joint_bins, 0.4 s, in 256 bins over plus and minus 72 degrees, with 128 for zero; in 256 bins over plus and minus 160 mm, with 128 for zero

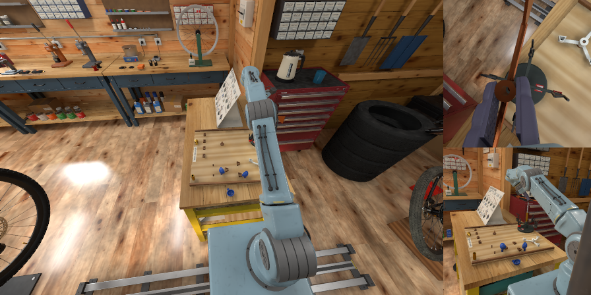R joints 0 60 -16 38 -71 134 -109, 668 -144 256, -45 -49 -75, -74 68 0, 19. Torso joints 583. Base. Camera 19 175 709, 67 -8 -74, -11 -99 0

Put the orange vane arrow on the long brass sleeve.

128 128 130 130 130 124 133 1 128 128 128 128
